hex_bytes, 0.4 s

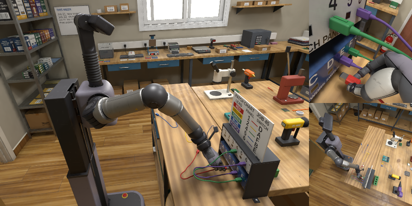R 277 660 602, 54 84 6, 11 0 -99, 3, tips 13 29 105, 13 50 106, 6 38 53, -8 36 47. Base. Camera 737, -2 47 88, 100 4 0

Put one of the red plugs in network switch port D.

84E7F882A7E37F67DDFFF800800800800800800800800800800800800800800800
